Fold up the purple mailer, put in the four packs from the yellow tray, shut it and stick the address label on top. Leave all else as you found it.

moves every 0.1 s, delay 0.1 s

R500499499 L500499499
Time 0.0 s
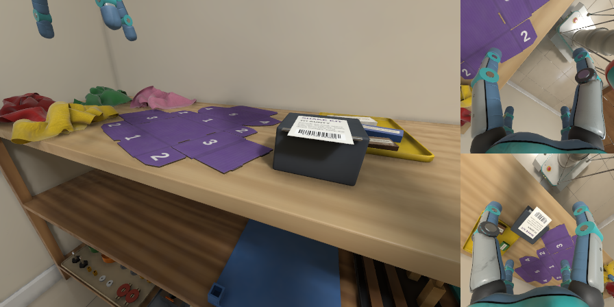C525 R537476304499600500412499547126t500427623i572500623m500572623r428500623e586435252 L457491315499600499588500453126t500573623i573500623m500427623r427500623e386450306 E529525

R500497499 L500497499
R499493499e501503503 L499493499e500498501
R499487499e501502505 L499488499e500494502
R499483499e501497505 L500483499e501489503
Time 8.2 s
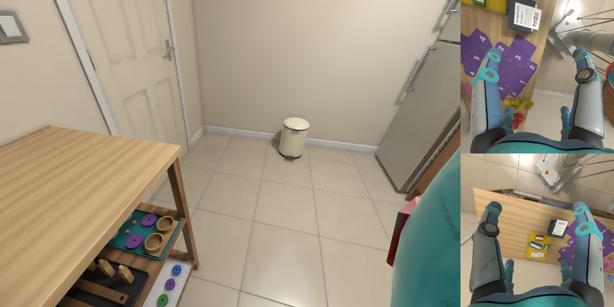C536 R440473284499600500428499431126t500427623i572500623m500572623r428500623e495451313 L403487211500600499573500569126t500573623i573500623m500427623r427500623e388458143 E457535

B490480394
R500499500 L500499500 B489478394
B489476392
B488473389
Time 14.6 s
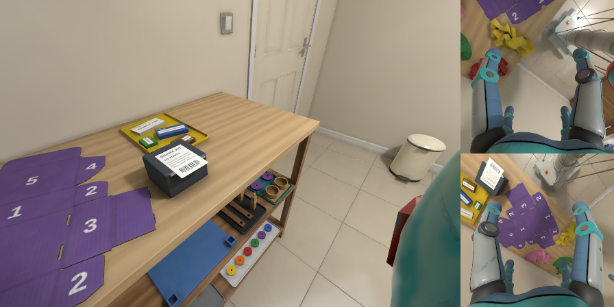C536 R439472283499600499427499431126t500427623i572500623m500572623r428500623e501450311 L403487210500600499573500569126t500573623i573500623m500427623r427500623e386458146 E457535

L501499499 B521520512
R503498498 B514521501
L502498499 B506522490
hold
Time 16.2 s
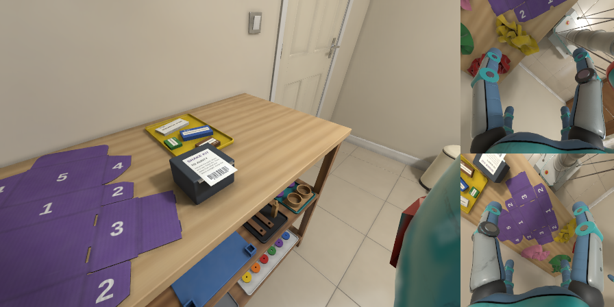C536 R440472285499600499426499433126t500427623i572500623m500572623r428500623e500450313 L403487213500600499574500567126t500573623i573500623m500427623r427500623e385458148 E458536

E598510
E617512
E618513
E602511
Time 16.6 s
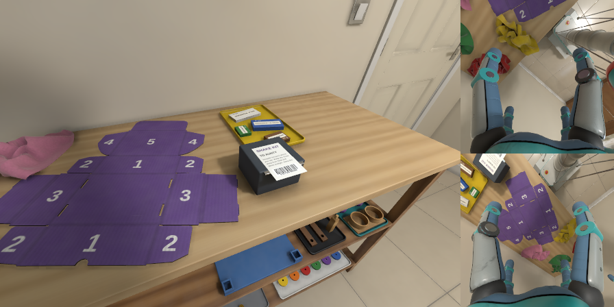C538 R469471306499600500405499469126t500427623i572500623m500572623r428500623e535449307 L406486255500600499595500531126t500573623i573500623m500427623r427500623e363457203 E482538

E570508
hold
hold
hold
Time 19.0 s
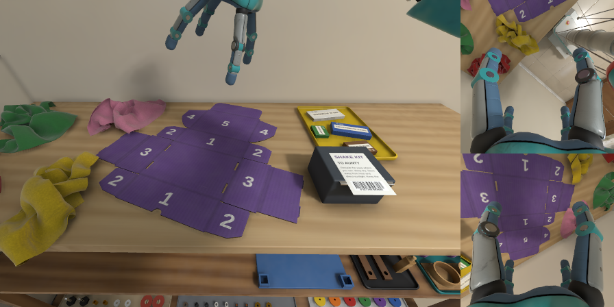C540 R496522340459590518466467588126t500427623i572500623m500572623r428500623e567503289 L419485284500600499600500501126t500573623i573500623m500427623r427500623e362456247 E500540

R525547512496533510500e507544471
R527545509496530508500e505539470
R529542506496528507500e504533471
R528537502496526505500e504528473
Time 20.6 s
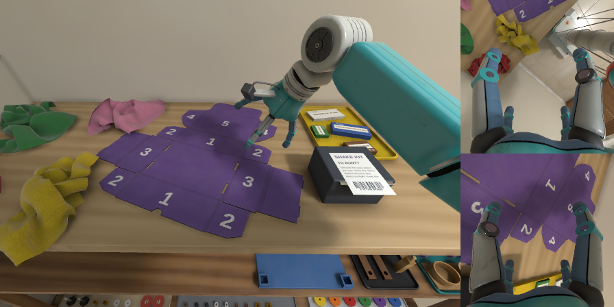C540 R521560346466585541552481583126t500427623i572500623m500572623r428500623e571535262 L419485284500600499600500501126t500573623i573500623m500427623r427500623e362456248 E500540

hold
hold
hold
L501499499
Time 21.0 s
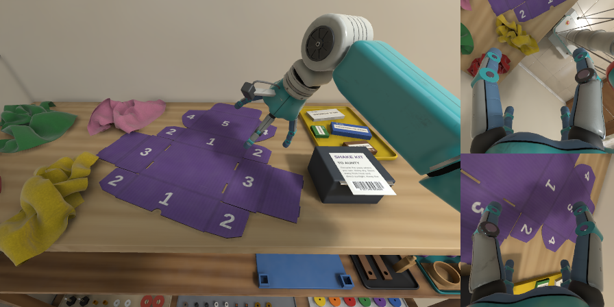C540 R521559346466585541552481583126t500427623i572500623m500572623r428500623e571535262 L419485284500600499600500501126t500573623i573500623m500427623r427500623e362456248 E500540

L504500499499499498500
L508502499499496495500
L512504500498494492500
L517505500496492490500
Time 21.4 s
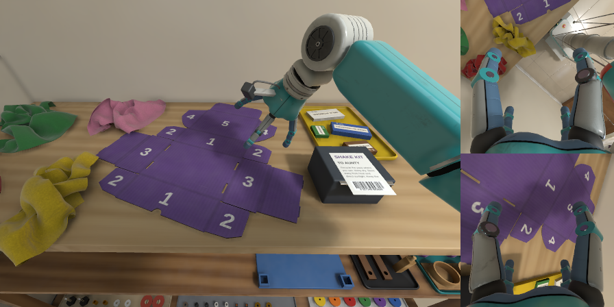C540 R521559346466585541552481583126t500427623i572500623m500572623r428500623e571535262 L422486284505600498600495505126t500573623i573500623m500427623r427500623e362457248 E500540

L523505500494489487500
L528505499492486484500
L531504499490484481500e500516504
L534502499487481479500e501519505
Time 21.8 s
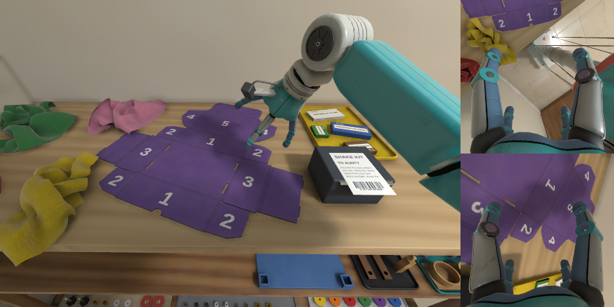C540 R521559346466585541552481583126t500427623i572500623m500572623r428500623e571535262 L433489284527596490594476524126t500573623i573500623m500427623r427500623e362460250 E500540

L536499500484479478500e500521504
L538495502480476476500e502523504
L539490504475474475500e502525504
L536485508469473474500e503526503
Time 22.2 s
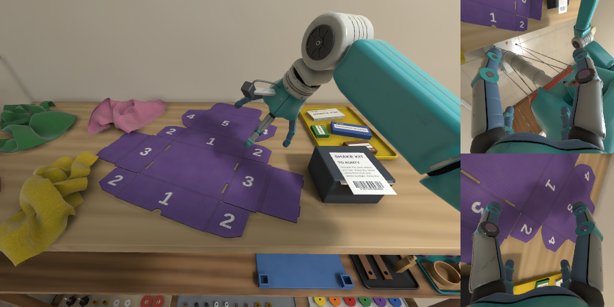C540 R521559346466585541552481583126t500427623i572500623m500572623r428500623e571534263 L451487284563576482567459562126t500573623i573500623m500427623r427500623e363469252 E500540

L532481513464471473500e502528499
L527479519460470472500e502529497
L519477526455471471500e503534495
L510476535450472469500e505535494
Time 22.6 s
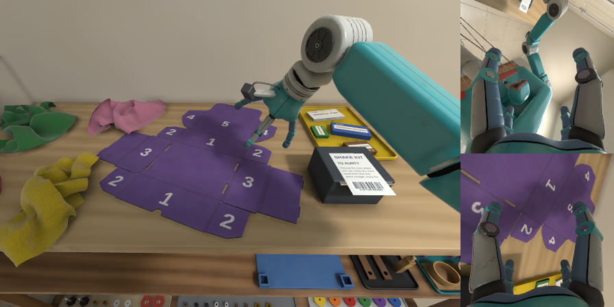C540 R521559346466585541552481583126t500427623i572500623m500572623r428500623e571534262 L465478292594532487517490598126t500573623i573500623m500427623r427500623e364481253 E500540

L499476544449473467500e505532492
L486478553451474466500e506530492
L473479562455474464500
L460486566457475463500
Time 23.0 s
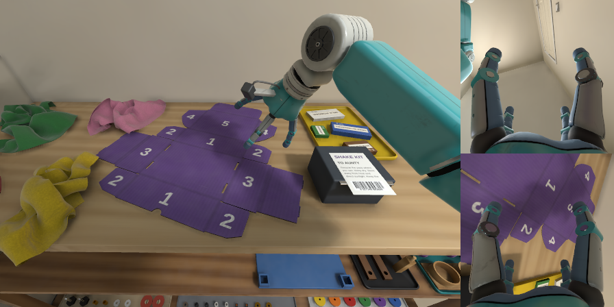C540 R521559346466585541552481583126t500427623i572500623m500572623r428500623e571535262 L462467314596483522493561579126t500573623i573500623m500427623r427500623e366496250 E500540

L449498566458476462500
L441512563458476461500
L436527560460475460500
L441538557465476462500
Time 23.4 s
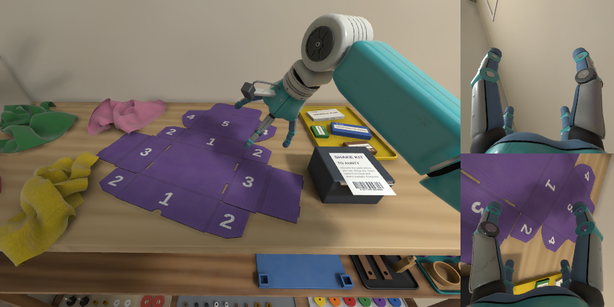C540 R521559346466585541552481583126t500427623i572500623m500572623r428500623e571535262 L437469345562466571521594526126t500573623i573500623m500427623r427500623e369506247 E500540

L458545552472479468500
L475553549475483475500e540534519
L486558548475486481500e541526523
L494561543475489486500e537515525
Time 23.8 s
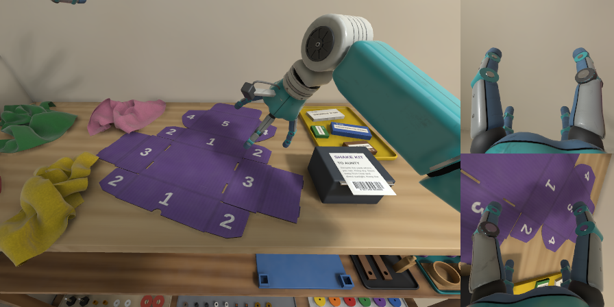C540 R521559346466585541552481583126t500427623i572500623m500572623r428500623e571535262 L419492369524484596559581499126t500573623i573500623m500427623r427500623e382519251 E500540

L502560536476493490500e533508524
L511559528476496492500e531505523
L519556520477499493500e530502521
L525552513478501493500e528500518
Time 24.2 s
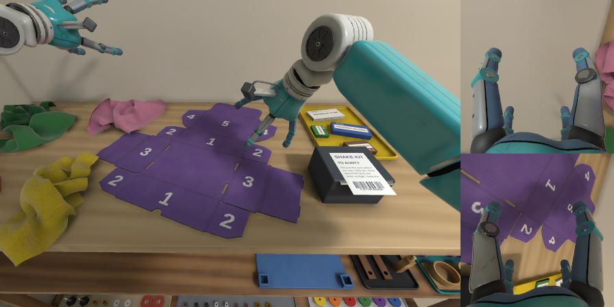C540 R521559346466585541552481583126t500427623i572500623m500572623r428500623e571535262 L421520384514518597572566477126t500573623i573500623m500427623r427500623e397524261 E500540

L529547508480503493500e527499517
L531543503481504494500e525499515
L531536499483504495500e522498513
L530530497486505496500e519497510
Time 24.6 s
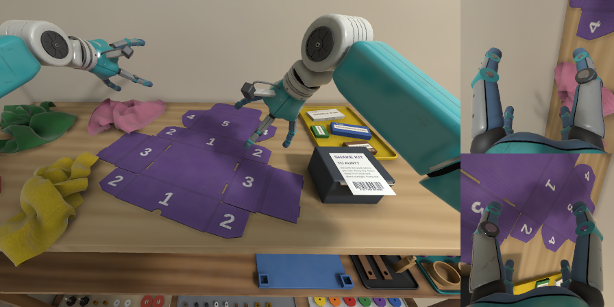C540 R521559346466585541552481583126t500427623i572500623m500572623r428500623e571535262 L434542387522544587576548456126t500573623i573500623m500427623r427500623e409524269 E500540

L527525495488505496500e517497509
L524520494490504497500e514497507
L520515494492504498500e511498506
L514510495494503498500e509499504
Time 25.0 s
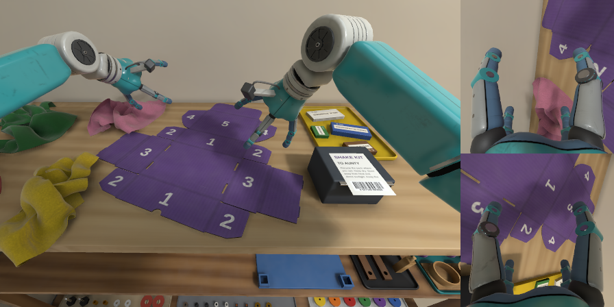C540 R521559346466585541552481583126t500427623i572500623m500572623r428500623e571535262 L446554385530557576575535444126t500573623i573500623m500427623r427500623e416523273 E500540

L509505497496502498500
L504501498
hold
hold
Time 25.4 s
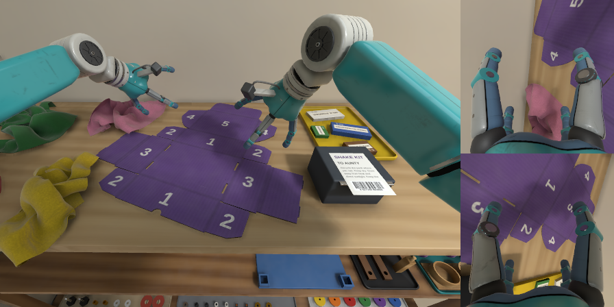C540 R521559346466585541552481583126t500427623i572500623m500572623r428500623e571535262 L450557384533560573574531440126t500573623i573500623m500427623r427500623e419522274 E500540

hold
hold
hold
L500497498
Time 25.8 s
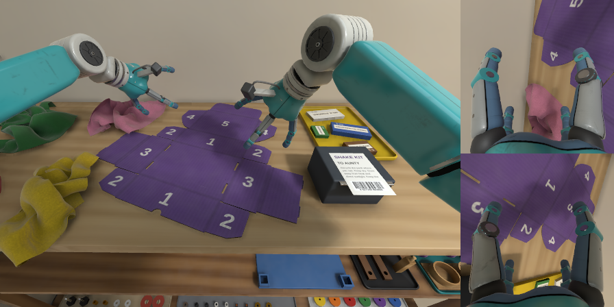C540 R521559346466585541552481583126t500427623i572500623m500572623r428500623e571535262 L450557384533560573574531440126t500573623i573500623m500427623r427500623e419522274 E500540

hold
L499498499
hold
hold
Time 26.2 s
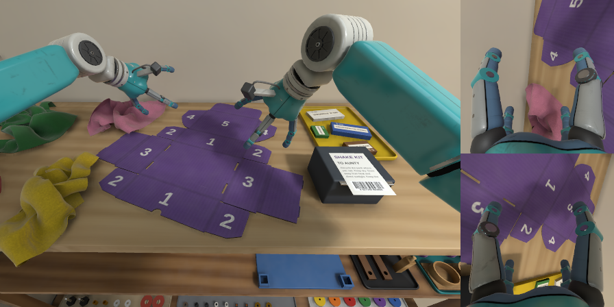C540 R521559346466585541552481583126t500427623i572500623m500572623r428500623e571535262 L450556384533560573574531440126t500573623i573500623m500427623r427500623e419523274 E500540

R500503500t500503500i497500500m500497500r503500500 L500502500t500497500i497500500m500503500r503500500
R499507501t500507502i489500503m500489503r511500503 L501507500t500493503i489500504m500511504r511500504
R499508501t500503500i497500500m500497500r503500500 L501509500t500497500i497500500m500503500r503500500
R499507501t500504499i497500499m500497499r503500499 L501509500t500496499i497500499m500503499r503500499
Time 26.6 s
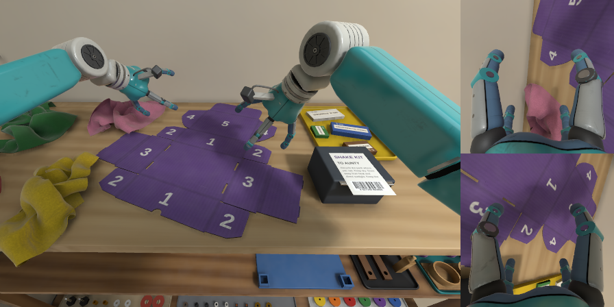C540 R521562347466585541552481583122t500432624i567500625m500567625r433500625e571535262 L450559384533560573574531440123t500569624i568500625m500432625r432500625e419522274 E500540

R499508501t500502499i499500498m500499498r501500498 L501509500t500499498i500500498m500500498r500500498
R499509501t500506499i498500499m500498499r502500499 L500509500t500494499i495500499m500505499r505500499
R499509501t500503500i496500500m500496500r504500500 L500509500t500497500i496500500m500504500r504500500
R500510501t500503500i495500500m500495500r505500500 L500511500500499500500t500493500i496500500m500504500r504500500
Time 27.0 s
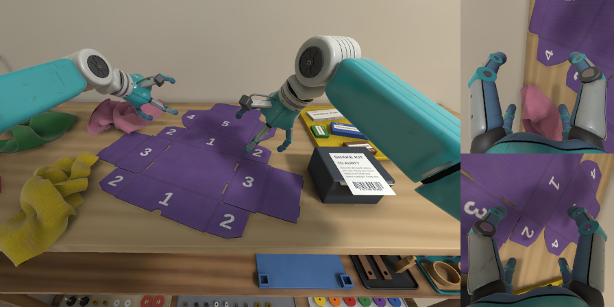C540 R521566348466585541552481583115t500436623i565500623m500565623r435500623e570535262 L450564384533560573574531440115t500564623i564500623m500436623r436500623e421522274 E500540

R500514501t500503500 L500515500t500497500i496500500m500504500r504500500
R499519500i496500500m500496500r504500500 L500519500i496500500m500504500r504500500
R499519499t500503500i496500500m500496500r504500500 L500519500t500499500i496500500m500504500r504500500
R500515499t500502500 L500516499t500498500i497500500m500503500r503500500
